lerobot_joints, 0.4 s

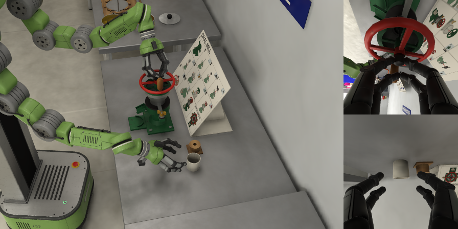R joints 17 12 30 58 51 -62 -114, 748 -281 77, 81 22 -54, -26 97 0, 73, tips 19 -44 147, 18 44 147, -18 45 147, -18 -44 147. L joints -9 23 57 48 73 -124 -85, 655 -17 274, 31 -55 -78, 86 51 -2, 16, tips 19 12 146, 18 -20 147, -18 -8 144, -18 6 144. Torso joints 674. Base. Camera 761 -1245 1290, -3 70 -71, 100 5 1
{"right_j1.pos": 16.6, "right_j2.pos": 12.4, "right_j3.pos": 29.9, "right_j4.pos": 58.1, "right_j5.pos": 50.5, "right_j6.pos": -61.8, "right_j7.pos": -113.9, "right_grip.pos": 58, "right_thumb_x.pos": 18.8, "right_thumb_y.pos": -44.3, "right_thumb_z.pos": 146.5, "right_index_x.pos": 18.4, "right_index_y.pos": 44.3, "right_index_z.pos": 146.7, "right_middle_x.pos": -18.4, "right_middle_y.pos": 44.5, "right_middle_z.pos": 147.0, "right_ring_x.pos": -18.4, "right_ring_y.pos": -44.1, "right_ring_z.pos": 146.7, "left_j1.pos": -8.7, "left_j2.pos": 22.8, "left_j3.pos": 57.4, "left_j4.pos": 47.6, "left_j5.pos": 73.3, "left_j6.pos": -123.7, "left_j7.pos": -84.7, "left_grip.pos": 12, "left_thumb_x.pos": 18.6, "left_thumb_y.pos": 11.9, "left_thumb_z.pos": 146.0, "left_index_x.pos": 18.4, "left_index_y.pos": -19.8, "left_index_z.pos": 147.2, "left_middle_x.pos": -18.4, "left_middle_y.pos": -7.6, "left_middle_z.pos": 143.8, "left_ring_x.pos": -18.4, "left_ring_y.pos": 5.8, "left_ring_z.pos": 143.8, "t1.pos": 674.0, "forward.pos": 0.0, "left.pos": 0.0, "turn_left.pos": 0.0}

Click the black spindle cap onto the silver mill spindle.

{"right_j1.pos": 16.6, "right_j2.pos": 12.6, "right_j3.pos": 29.8, "right_j4.pos": 57.9, "right_j5.pos": 50.5, "right_j6.pos": -61.7, "right_j7.pos": -113.9, "right_grip.pos": 58, "right_thumb_x.pos": 18.8, "right_thumb_y.pos": -44.5, "right_thumb_z.pos": 146.5, "right_index_x.pos": 18.4, "right_index_y.pos": 44.6, "right_index_z.pos": 146.7, "right_middle_x.pos": -18.4, "right_middle_y.pos": 44.8, "right_middle_z.pos": 147.0, "right_ring_x.pos": -18.4, "right_ring_y.pos": -44.8, "right_ring_z.pos": 146.5, "left_j1.pos": -8.7, "left_j2.pos": 22.0, "left_j3.pos": 56.5, "left_j4.pos": 48.3, "left_j5.pos": 72.5, "left_j6.pos": -122.4, "left_j7.pos": -86.0, "left_grip.pos": 1, "left_thumb_x.pos": 18.5, "left_thumb_y.pos": 2.9, "left_thumb_z.pos": 141.5, "left_index_x.pos": 18.4, "left_index_y.pos": -5.5, "left_index_z.pos": 142.5, "left_middle_x.pos": -18.4, "left_middle_y.pos": -2.6, "left_middle_z.pos": 141.3, "left_ring_x.pos": -18.4, "left_ring_y.pos": 0.8, "left_ring_z.pos": 141.3, "t1.pos": 673.9, "forward.pos": 0.1, "left.pos": -0.2, "turn_left.pos": 0.0}
